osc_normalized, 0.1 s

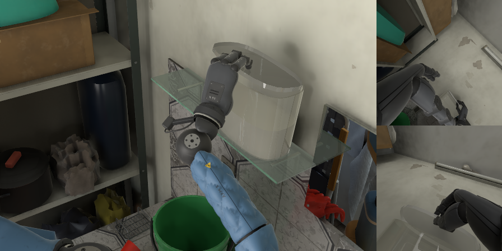R 446 -448 1797, 94 -33 -8, 8 -3 100, 0, tips 17 40 123, 24 56 124, 6 54 124, -13 53 120. L 294 76 1868, 2 -100 4, -100 -2 -6, 96, tips 17 13 122, 29 -106 124, 6 -107 125, -18 -107 121. Camera -448 -541 2237, 81 18 -56, 22 -98 0

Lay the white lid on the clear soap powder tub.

[0.004, 0.001, -0.001, 0.000, 0.000, 0.000, 1.00, 0.000, 0.000, 0.000, 0.000, 0.000, 0.000, 0.000, 0.000, 0.000, 0.000, 0.000, 0.000, 0.007, 0.001, -0.001, 0.000, 0.000, 0.000, -1.00, 0.000, 0.000, 0.000, 0.000, 0.000, 0.000, 0.000, 0.000, 0.000, 0.000, 0.000, 0.000]
